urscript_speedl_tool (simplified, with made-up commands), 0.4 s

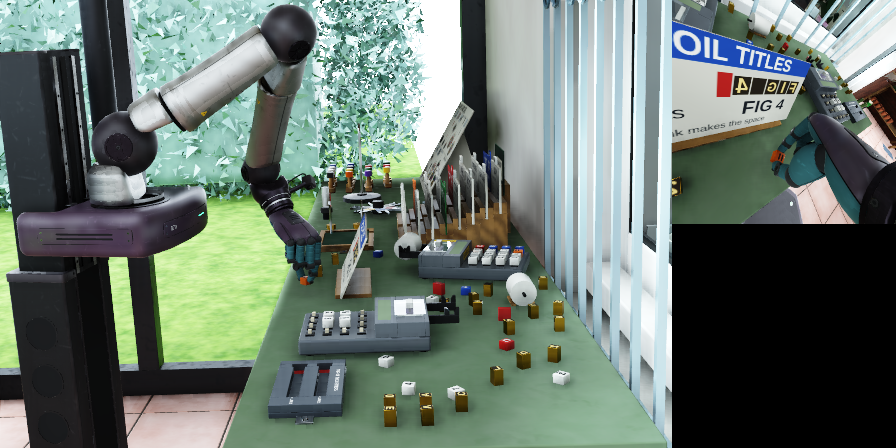R -83 464 1725, 0 100 0, 64 0 -77, 6, tips 15 30 124, 16 58 125, 6 44 67, -10 40 60, -21 40 54. Base. Camera 501, -1 21 98, 100 5 0

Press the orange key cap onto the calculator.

speedl(in_tool([-0.097, 0.108, -0.043, -0.01, 0.01, -1.14]), a=5)
rq_move(255)
set_thumb([0.000, 0.000, 0.000])
set_index([0.000, 0.000, 0.000])
set_middle([0.000, 0.000, -0.007])
set_ring([0.000, 0.003, -0.004])
set_little([-0.001, 0.002, -0.004])
set_base([0.000, 0.000, 0.000])
